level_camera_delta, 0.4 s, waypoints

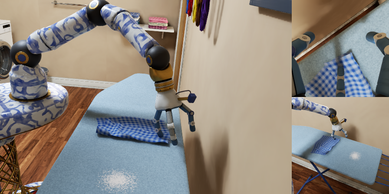R 127 440 744, 30 93 -23, -90 19 -39, 107, tips 0 -62 147, 54 31 147, -52 31 147. Camera 1358, 3 39 92, 100 -7 0

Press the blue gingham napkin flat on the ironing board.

R496501528500500499505t500500500i500500500m493502499
